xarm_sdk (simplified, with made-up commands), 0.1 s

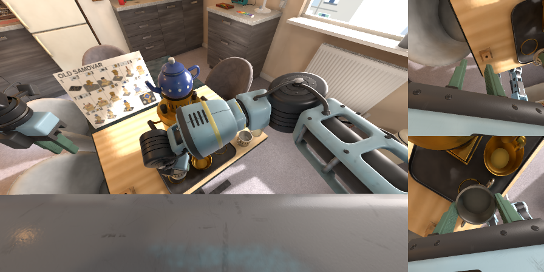R 348 101 900, 21 -3 -98, -16 -99 0, 69. L 334 384 1051, 0 0 -100, 1 -100 0, 34. Base. Head 0 54. Camera 145 0 1377, 58 0 -81, 0 -100 0
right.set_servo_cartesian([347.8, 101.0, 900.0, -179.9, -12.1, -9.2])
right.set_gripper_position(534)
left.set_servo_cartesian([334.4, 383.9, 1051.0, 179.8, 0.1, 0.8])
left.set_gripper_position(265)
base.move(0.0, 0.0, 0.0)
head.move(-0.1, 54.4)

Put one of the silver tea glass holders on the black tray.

right.set_servo_cartesian([359.5, 118.0, 859.9, -179.8, -12.6, -9.2])
right.set_gripper_position(457)
left.set_servo_cartesian([334.3, 383.9, 1051.1, 179.8, -0.1, 0.9])
base.move(0.1, 0.0, 0.0)
